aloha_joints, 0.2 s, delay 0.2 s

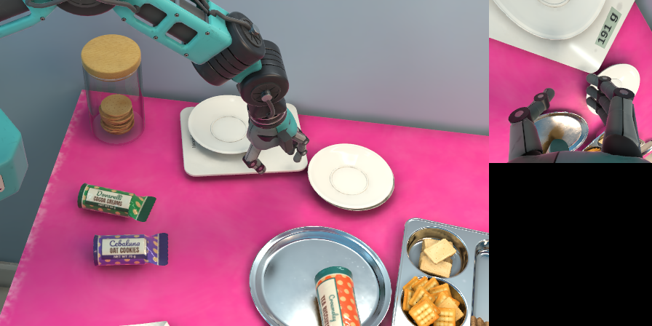R joints -56 58 80 -10 31 -23, 333 539 81, -1 24 -97, 10 97 23, 44, tips 0 -30 122, 19 28 123, 0 29 123, -19 29 123. Camera 987 -111 1090, -50 44 -74, 62 78 5
[-0.972, 1.014, 1.389, -0.167, 0.541, -0.398, 0.42, 0.000, -0.030, 0.122, 0.019, 0.028, 0.123, 0.000, 0.029, 0.123, -0.019, 0.029, 0.123]

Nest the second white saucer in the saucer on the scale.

[-0.991, 1.259, 0.847, -0.067, 0.912, -0.244, 0.43, 0.000, -0.031, 0.121, 0.019, 0.029, 0.123, 0.000, 0.028, 0.124, -0.019, 0.029, 0.123]
